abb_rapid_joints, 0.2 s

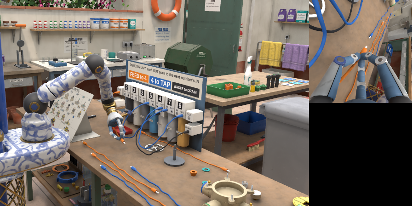R joints 26 51 41 112 102 -88 43, 451 -145 93, -14 -78 -61, -91 -14 39, 2, tips 0 -8 147, 7 4 146, -8 8 148. Torso joints 517. Base. Camera -475 -1553 741, 61 75 -26, 78 -62 4
MoveAbsJ [25.9,51.4,41.2,111.5,102.4,-87.6,42.6], vmax, fine, tool0;
g_MoveTo 1.7;
Set_thumb [0.0,-7.6,146.8];
Set_index [6.5,3.7,145.9];
Set_middle [-8.3,8.0,147.8];
Set_torso [516.5];
Set_base [0.0,0.0,0.0];

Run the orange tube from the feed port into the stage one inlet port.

MoveAbsJ [26.6,50.0,41.6,112.1,102.9,-87.5,41.7], vmax, fine, tool0;
g_MoveTo 0.0;
Set_thumb [0.0,-1.7,143.7];
Set_index [2.5,1.6,143.8];
Set_middle [-2.1,0.8,143.6];
Set_base [0.0,-0.1,0.0];
